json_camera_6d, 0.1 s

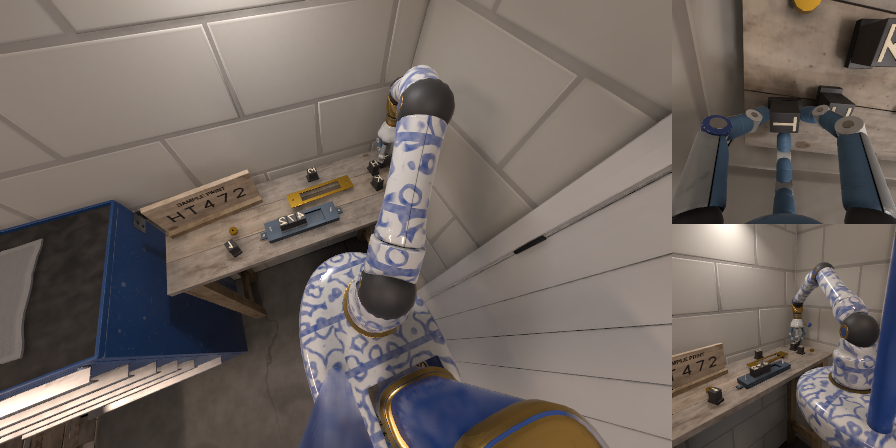R 194 -270 881, 0 49 87, -100 0 -1, 33, tips 0 -26 147, 24 15 147, -17 10 147. Base. Camera 687, 0 -48 -88
{"arm": {"position": [0.194, -0.270, 0.881], "rotation": [0.007, 0.872, -0.489, -1.000, 0.005, -0.007], "gripper": 0.033, "thumb": [0.000, -0.026, 0.147], "index": [0.024, 0.015, 0.147], "middle": [-0.017, 0.010, 0.147]}, "base": [0.000, 0.000, 0.000]}

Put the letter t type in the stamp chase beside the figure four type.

{"arm": {"position": [0.194, -0.270, 0.881], "rotation": [0.007, 0.872, -0.489, -1.000, 0.004, -0.007], "gripper": 0.014, "thumb": [0.000, -0.014, 0.143], "index": [0.010, 0.005, 0.141], "middle": [-0.007, 0.004, 0.141]}, "base": [0.000, 0.000, 0.000]}
